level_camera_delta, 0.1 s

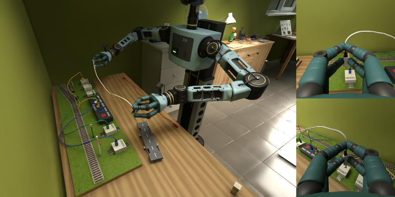R -334 381 988, -49 18 -86, -87 -7 48, 0, tips 19 -3 131, 19 7 132, -19 11 130, -19 -10 130. L -37 382 500, -88 7 -47, -47 4 88, 0, tips 19 3 131, 19 -6 132, -19 -10 131, -19 11 131. Base. Camera 605, 2 55 84, 100 -3 0

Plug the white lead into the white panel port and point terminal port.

R453505471482535499500t500530477i500455459m500459466r500542466 L438503497499498506500t500469477i500544459m500543463r500457464 B500500500
